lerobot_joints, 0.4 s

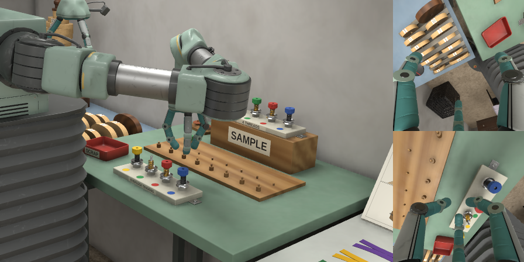R joints 81 54 -77 124 -132 122 34, 405 -248 97, -1 0 -100, -99 12 1, 34, tips 0 -25 147, 22 12 146, -21 13 147. L joints 121 51 -96 120 -104 118 -60, 383 231 260, 0 0 -100, 0 -100 0, 142, tips 0 82 147, 71 -41 147, -71 -41 147. Torso joints 301. Base. Camera -494 -1268 559, 64 70 -30, 75 -66 4
{"right_j1.pos": 81.3, "right_j2.pos": 53.9, "right_j3.pos": -76.7, "right_j4.pos": 124.0, "right_j5.pos": -132.5, "right_j6.pos": 121.7, "right_j7.pos": 34.2, "right_grip.pos": 24, "right_thumb_x.pos": 0.0, "right_thumb_y.pos": -25.0, "right_thumb_z.pos": 146.5, "right_index_x.pos": 21.9, "right_index_y.pos": 11.9, "right_index_z.pos": 146.2, "right_middle_x.pos": -20.8, "right_middle_y.pos": 13.0, "right_middle_z.pos": 146.7, "left_j1.pos": 121.2, "left_j2.pos": 50.7, "left_j3.pos": -95.6, "left_j4.pos": 120.4, "left_j5.pos": -103.7, "left_j6.pos": 118.5, "left_j7.pos": -59.8, "left_grip.pos": 100, "left_thumb_x.pos": 0.0, "left_thumb_y.pos": 82.0, "left_thumb_z.pos": 146.6, "left_index_x.pos": 71.1, "left_index_y.pos": -41.0, "left_index_z.pos": 146.5, "left_middle_x.pos": -71.1, "left_middle_y.pos": -41.0, "left_middle_z.pos": 146.5, "t1.pos": 301.2, "forward.pos": 0.0, "left.pos": 0.0, "turn_left.pos": 0.0}

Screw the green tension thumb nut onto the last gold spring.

{"right_j1.pos": 89.2, "right_j2.pos": 39.3, "right_j3.pos": -87.3, "right_j4.pos": 108.7, "right_j5.pos": -127.1, "right_j6.pos": 112.6, "right_j7.pos": -15.7, "right_grip.pos": 24, "right_thumb_x.pos": 0.0, "right_thumb_y.pos": -25.3, "right_thumb_z.pos": 146.4, "right_index_x.pos": 21.8, "right_index_y.pos": 11.5, "right_index_z.pos": 146.4, "right_middle_x.pos": -21.2, "right_middle_y.pos": 13.1, "right_middle_z.pos": 146.8, "left_j1.pos": 121.2, "left_j2.pos": 50.7, "left_j3.pos": -95.5, "left_j4.pos": 120.5, "left_j5.pos": -103.6, "left_j6.pos": 118.5, "left_j7.pos": -59.7, "left_grip.pos": 100, "left_thumb_x.pos": 0.0, "left_thumb_y.pos": 82.0, "left_thumb_z.pos": 146.6, "left_index_x.pos": 71.1, "left_index_y.pos": -41.0, "left_index_z.pos": 146.5, "left_middle_x.pos": -71.1, "left_middle_y.pos": -41.0, "left_middle_z.pos": 146.5, "t1.pos": 301.2, "forward.pos": -0.1, "left.pos": 0.0, "turn_left.pos": 0.0}
